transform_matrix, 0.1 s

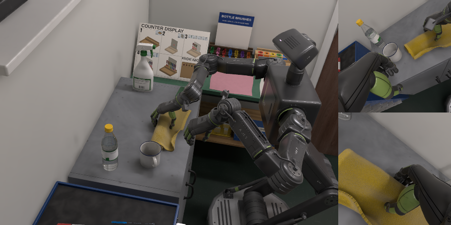R 554 12 22, 7 8 -99, 99 -12 6, 58, tips 15 10 124, 21 83 125, 4 84 125, -12 84 122, -28 85 109. L 414 250 170, -9 -13 -99, -99 14 7, 30, tips 15 -24 124, 21 -69 125, 4 -70 125, -13 -70 122, -27 -72 109. Camera 558 1366 1171, -2 -78 -62, -100 -3 6
right matrix: 0.113 0.991 0.066 0.554 0.990 -0.118 0.079 0.012 0.086 0.056 -0.995 0.022; gripper: 0.058; thumb: 0.015 0.010 0.124; index: 0.021 0.083 0.125; middle: 0.004 0.084 0.125; ring: -0.012 0.084 0.122; little: -0.028 0.085 0.109
left matrix: -0.129 -0.987 -0.093 0.414 -0.982 0.140 -0.127 0.250 0.138 0.075 -0.988 0.170; gripper: 0.030; thumb: 0.015 -0.024 0.124; index: 0.021 -0.069 0.125; middle: 0.004 -0.070 0.125; ring: -0.013 -0.070 0.122; little: -0.027 -0.072 0.109

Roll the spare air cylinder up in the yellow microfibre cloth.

right matrix: 0.113 0.991 0.067 0.553 0.990 -0.118 0.078 0.011 0.086 0.057 -0.995 0.021; little: -0.028 0.086 0.109
left matrix: -0.129 -0.987 -0.093 0.414 -0.982 0.140 -0.128 0.250 0.139 0.074 -0.987 0.170
